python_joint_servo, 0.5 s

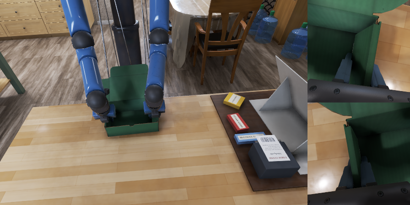R joints -17 26 50 6 -99 13, 464 -79 25, -40 -2 -92, -6 100 1, 14. L joints -8 20 60 4 -102 11, 453 147 23, -38 -1 -92, -4 100 0, 31. Torso joints 786. Base. Camera 1108 142 705, -74 1 -67, 5 100 -4
right.servo_j([-0.289, 0.462, 0.865, 0.098, -1.724, 0.227])
right.gripper.move(0.014)
left.servo_j([-0.141, 0.348, 1.042, 0.069, -1.777, 0.184])
left.gripper.move(0.031)
torso.move(0.786)
base.move(0.000, 0.000, 0.000)

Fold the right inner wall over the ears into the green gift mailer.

right.servo_j([-0.291, 0.492, 0.791, 0.093, -1.713, 0.219])
right.gripper.move(0.011)
left.servo_j([-0.118, 0.367, 1.020, 0.077, -1.826, 0.176])
left.gripper.move(0.015)
